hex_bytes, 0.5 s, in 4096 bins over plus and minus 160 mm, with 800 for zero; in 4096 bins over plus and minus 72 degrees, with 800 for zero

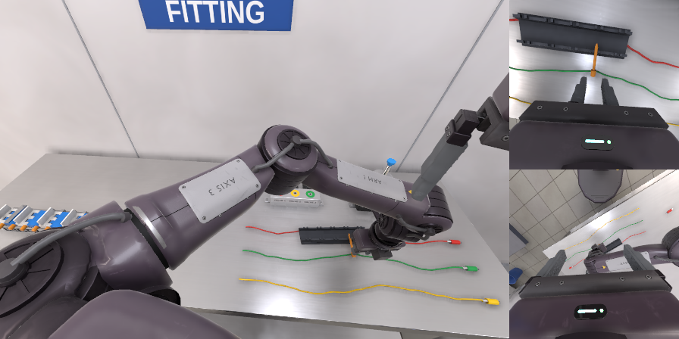R 230 174 126, 0 100 0, -87 0 49, 110. L 308 609 299, -1 98 19, 100 0 5, 27. Base. Camera 668, 0 69 73, 100 0 0

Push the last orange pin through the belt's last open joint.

8128177F68008008000008137EC80F800800800C02800800800
